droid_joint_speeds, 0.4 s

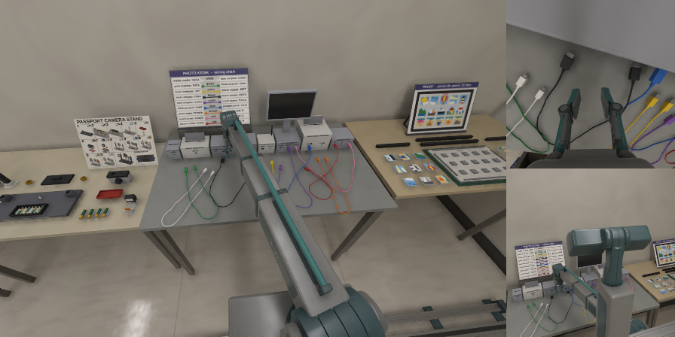R joints -14 90 153 183 0 -88 -3, 829 200 928, 4 1 -100, 30 -95 1, 35. Torso joints 669. Base. Camera 34 162 1659, 68 -7 -73, -10 -100 0

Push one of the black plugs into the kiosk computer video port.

[0.12, -0.01, 0.000, -0.001, 0.00, 0.01, 0.20, 0.85, 0.000, 0.000, 0.000, 0.000]
